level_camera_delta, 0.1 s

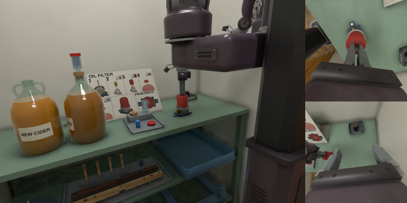R 387 45 1019, -35 74 57, 85 0 53, 90. L 157 222 931, 0 100 -1, 11 1 99, 12. Base. Camera 361, -2 28 96, 100 6 0

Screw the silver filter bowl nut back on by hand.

R500500500 L500501500501561500496 B500500500
